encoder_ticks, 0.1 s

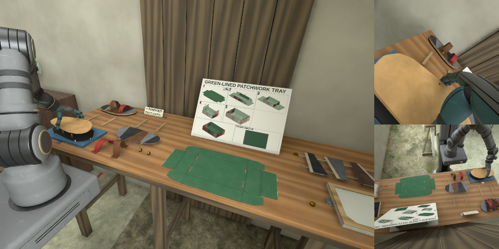R joints -36 25 20 111 -65 49 107, 398 290 57, 2 -7 -100, 99 -15 3, 81, tips 13 -20 98, 18 96 100, 3 98 101. Torso joints 509. Base. Camera -168 -533 486, 84 31 -45, 36 -93 3
1640,2331,2272,3309,1313,2606,3261,81,13,-20,98,18,96,100,3,98,101,509,0,0,2048

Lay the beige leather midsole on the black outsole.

1635,2338,2272,3308,1309,2605,3268,81,11,-10,102,17,87,103,3,89,103,509,0,0,2048
